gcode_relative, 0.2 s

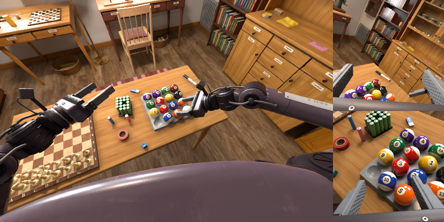R 440 -139 172, 40 64 -66, 85 -53 0, 72. L 436 157 355, 74 -67 -7, -60 -70 39, 110. Camera 120 -12 670, 52 -9 -85, -16 -99 0

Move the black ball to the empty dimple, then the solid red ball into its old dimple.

T1 G91 G1 X-15.8 Y-12.0 Z10.9 A3.6 B-2.3 C-0.2 S71.8
